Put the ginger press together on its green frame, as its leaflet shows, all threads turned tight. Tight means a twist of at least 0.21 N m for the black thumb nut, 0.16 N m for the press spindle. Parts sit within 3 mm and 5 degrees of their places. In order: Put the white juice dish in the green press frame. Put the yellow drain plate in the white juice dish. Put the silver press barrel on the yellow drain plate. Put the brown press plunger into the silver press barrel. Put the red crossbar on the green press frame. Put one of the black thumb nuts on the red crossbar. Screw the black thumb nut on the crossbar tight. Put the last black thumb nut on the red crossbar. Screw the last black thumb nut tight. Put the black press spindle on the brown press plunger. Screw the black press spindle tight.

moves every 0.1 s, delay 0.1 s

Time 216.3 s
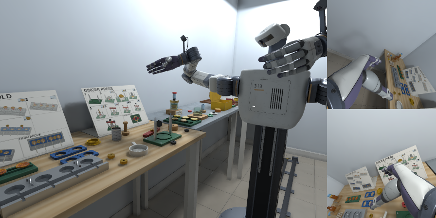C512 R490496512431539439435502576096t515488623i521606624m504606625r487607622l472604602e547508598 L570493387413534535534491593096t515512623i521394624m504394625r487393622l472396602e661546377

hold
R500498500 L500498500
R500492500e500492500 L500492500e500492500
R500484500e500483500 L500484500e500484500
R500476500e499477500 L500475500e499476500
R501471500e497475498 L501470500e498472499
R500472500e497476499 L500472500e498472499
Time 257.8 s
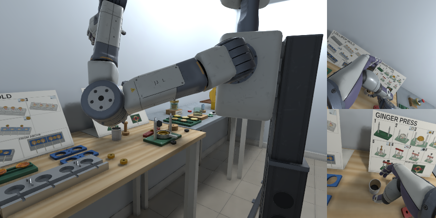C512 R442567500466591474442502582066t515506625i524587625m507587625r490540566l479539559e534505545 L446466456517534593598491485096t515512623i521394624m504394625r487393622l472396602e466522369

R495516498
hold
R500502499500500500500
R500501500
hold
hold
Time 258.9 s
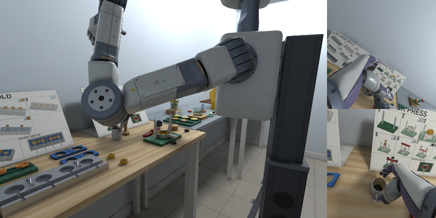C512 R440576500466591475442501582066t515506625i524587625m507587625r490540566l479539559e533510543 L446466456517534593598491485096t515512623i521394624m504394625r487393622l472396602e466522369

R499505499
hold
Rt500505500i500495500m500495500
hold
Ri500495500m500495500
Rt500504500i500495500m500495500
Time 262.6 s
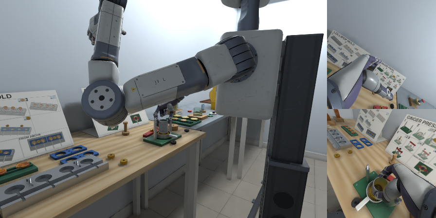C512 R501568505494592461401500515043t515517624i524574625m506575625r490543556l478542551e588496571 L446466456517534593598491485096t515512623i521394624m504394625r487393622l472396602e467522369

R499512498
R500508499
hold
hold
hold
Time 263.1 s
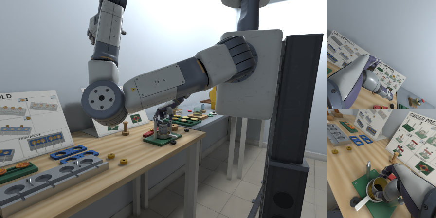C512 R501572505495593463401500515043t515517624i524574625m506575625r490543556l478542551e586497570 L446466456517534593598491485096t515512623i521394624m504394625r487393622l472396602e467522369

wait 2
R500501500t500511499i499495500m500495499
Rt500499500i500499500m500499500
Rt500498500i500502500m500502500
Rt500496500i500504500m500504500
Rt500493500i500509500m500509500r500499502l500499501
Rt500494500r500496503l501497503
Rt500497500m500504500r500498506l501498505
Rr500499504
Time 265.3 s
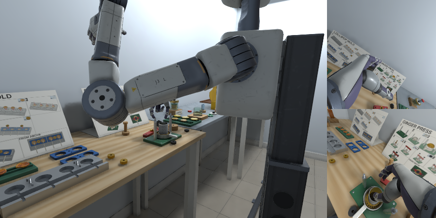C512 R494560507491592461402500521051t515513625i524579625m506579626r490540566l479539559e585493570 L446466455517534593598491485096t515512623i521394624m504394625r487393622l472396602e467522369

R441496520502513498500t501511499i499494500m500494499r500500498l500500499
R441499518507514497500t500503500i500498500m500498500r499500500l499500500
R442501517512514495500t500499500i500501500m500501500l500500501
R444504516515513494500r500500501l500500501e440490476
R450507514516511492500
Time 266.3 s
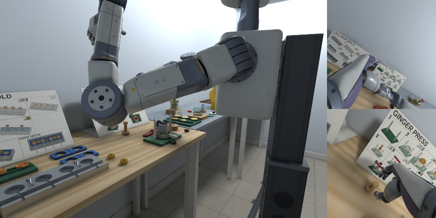C512 R447564521500600497416501555046t515516624i524577625m506578625r490540566l478539560e538487550 L446466455517534593598491485096t515512623i521394624m504394625r487393622l472396602e467522369

R498517501
hold
hold
hold
hold
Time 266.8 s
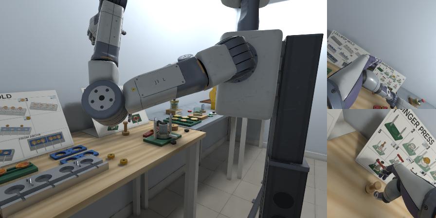C512 R446570522500600500417500555046t515516624i524577625m506578625r490540566l478539560e535490547 L446466456517534593598491485096t515512623i521394624m504394625r487393622l472396602e467522369

hold
hold
R500508501
R500514500t500506500i500495500m500495500
R501514500
Rt500506500i500495500m500495500
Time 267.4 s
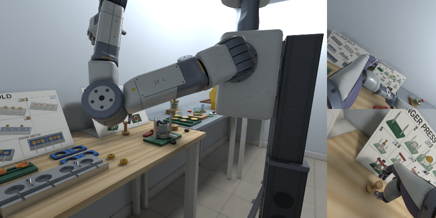C512 R446573522500600499417501555041t515519625i524574625m506575625r490540566l478539560e534492547 L446466456517534593598491485096t515512623i521394624m504394625r487393622l472396602e467522369

Rt500505500i500495500m500495500
Rt500504500i500495500m500495500
Rt500504500i500495500m500495500
Rt500504500i500495500m500495500
Rt500505500i500495500m500495500
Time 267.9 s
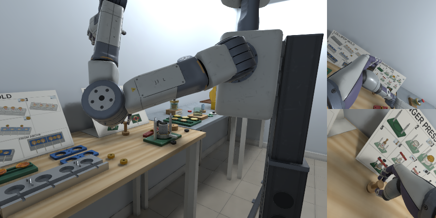C512 R447574522500600500417500555026t515526625i524567625m506567625r490540566l478539560e534493547 L446466455517534593598491485096t515512623i521394624m504394625r487393622l472396602e467522369

Rt500502500i500495500m500498500
Rt500505499i500498499m500498499
Rt501516496i499494498m500493497r500500498l501500498
Rt502526491i498489496m500489495r500500497
R500498500t502527490i498487496m500487495r500500497l501500497
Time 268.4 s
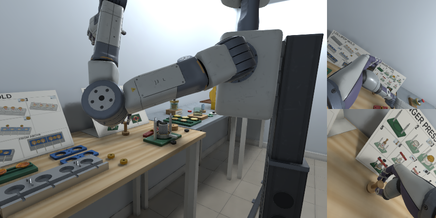C512 R447574522500600499417500555021t516528625i524564625m506565625r490540565l479539559e534493547 L446466456517534593598491485096t515512623i521394624m504394625r487393622l472396602e467522369

R504485499t502527490i498486495m500486494r500500497
R509470497r500500497l501500497
R522460493t502526490r500500497
R534458488500499500500r500500497l500500498
R544461485r500500497l500500498
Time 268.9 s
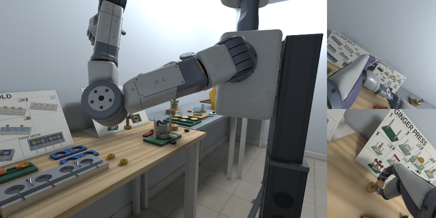C512 R452563520500600500417500555020t516530624i524564625m507565625r490540560l480539555e538487549 L446466456517534593598491485096t515512623i521394624m504394625r487393622l472396602e467522369

R548466484500499499500
R552476483500499499500r500501498l500501498e527480514
R555483481e527483513
R557488481500499499500
R558491481500499499500t503526490r499501499l500501499
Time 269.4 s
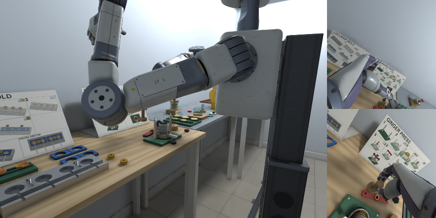C512 R476550512500600500416500554020t516530624i524564625m507565625r491541557l479540552e551477557 L446466456517534593598491485096t515512623i521394624m504394625r487393622l472396602e467522369

R556492481500498499500
R553494482
R539501486r500502499l500501499
R524509491
R510510496
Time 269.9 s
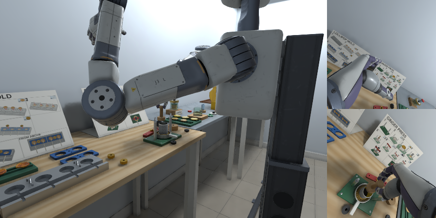C512 R500547505500600500415500552020t516530624i524564625m507565625r490542556l478541551e560475562 L446466456517534593598491485096t515512623i521394624m504394625r487393622l472396602e467522369

hold
hold
hold
hold
R501504499
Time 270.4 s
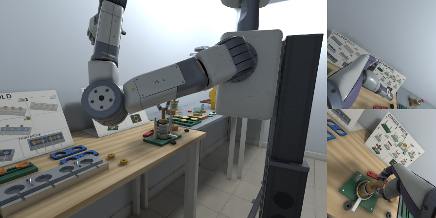C512 R501549504500600500415500552020t516530624i524564625m507565625r490543556l478542550e560476562 L446466456517534593598491485096t515512623i521394624m504394625r487393622l472396602e467522369

R502509499
R502515499e495505499
R501516499
R501512500
hold
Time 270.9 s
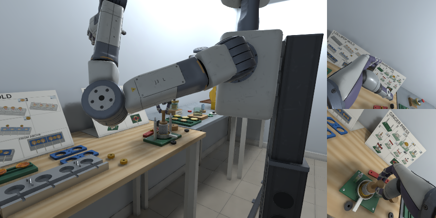C512 R501553504500600500415500552020t516529624i524563625m507564625r490543556l478542550e559478562 L446466455517534593598491485096t515512623i521394624m504394625r487393622l472396602e467522369

hold
hold
R501505500
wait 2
R501502500
R501500500t502520493i498490497m499490496
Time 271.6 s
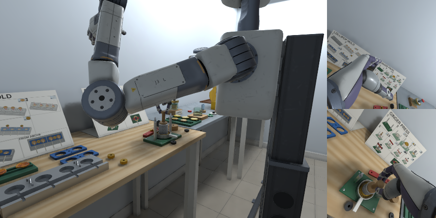C512 R501554504500600500415500552020t516529624i524563625m507564625r490543556l478542550e558478562 L446466455517534593598491485096t515512623i521394624m504394625r487393622l472396602e467522369

Rt501507498i499496499m500496499
R501500500500500500500t500499500i500501500m500501500
Rt500497500i500503500m500503500
Rt500496500i500505500m500505500
Rt499493500i500508500m500508500r500498504l500499503
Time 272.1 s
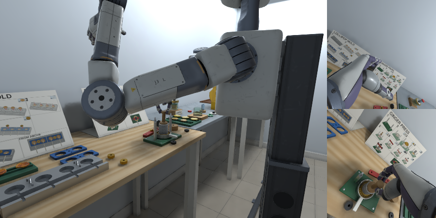C512 R502554504500600500415500552025t516526624i524566625m507567625r490543556l478542550e559478562 L446466455517534593598491485096t515512623i521394624m504394625r487393622l472396602e467522369

Rt499495500i500506500m500506500r500499504
Rt499498500m500502500r500498507l501498506
R500498500l500499503
R501490499r500500503l501498503
R504482497r500500502l501499503
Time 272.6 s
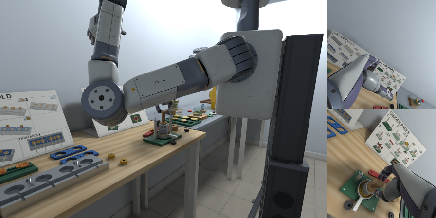C512 R502553504500600500415500552037t515521624i524573625m507572625r490540563l478540556e559478562 L446466456517534593598491485096t515512623i521394624m504394625r487393622l472396602e467522369

R511484493r500500502
R516493489r500500502
R513499491l500501501
hold
hold
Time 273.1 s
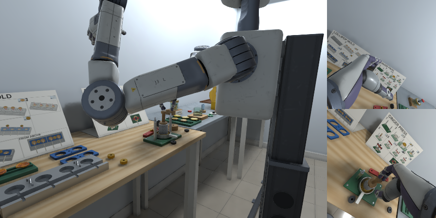C512 R507548501500600500415500552036t515521624i524573625m507572625r490541566l479539559e559475561 L446466455517534593598491485096t515512623i521394624m504394625r487393622l472396602e467522369

hold
hold
R500505499
R499510499
R499514500
R499514501
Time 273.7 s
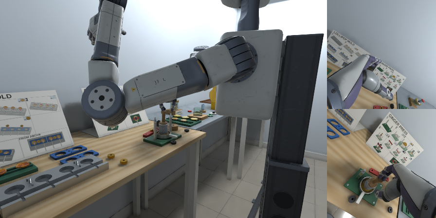C512 R507550501500600500415500552036t515521624i524572625m507572625r490541566l479539559e558476561 L446466455517534593598491485096t515512623i521394624m504394625r487393622l472396602e467522369

R501518501499500499500m500501501
R501521501i499501501m500502502
R501522501
R501522501
R501522501m500503502
